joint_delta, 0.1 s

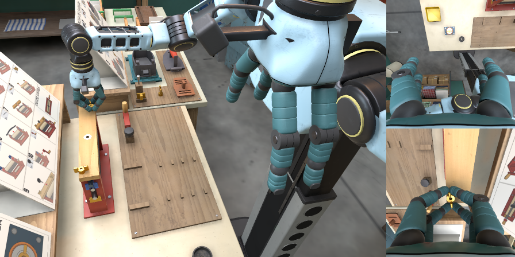R joints 36 30 -28 79 41 -100 15, 529 -285 1017, 0 1 -100, 100 5 0, 0, tips 19 -10 130, 19 5 129, -19 9 130, -19 -5 129. L joints 169 72 -120 124 -44 116 -34, 272 281 1418, 0 0 -100, 0 -100 0, 112, tips 19 66 131, 19 -66 131, -19 -66 131, -19 66 131. Torso joints 899. Base. Camera 418 487 1636, -21 -69 -69, -97 22 7

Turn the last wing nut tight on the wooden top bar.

R471459568508435472830501t500509496i500487493m500483492r500513493 L501501501501501500501500
